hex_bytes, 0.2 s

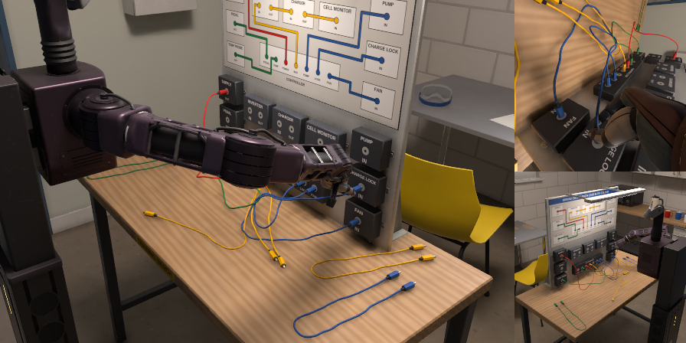R 227 596 1072, 72 62 32, -57 26 78, 0, tips 13 29 104, 14 47 106, 6 37 62, -8 34 56, -18 33 50. Base. Camera 1568, 0 45 89, 100 0 0

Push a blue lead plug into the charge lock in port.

800800800800800800FFF8018258017FB8207FC8008008008008008008008008007FC8027FF
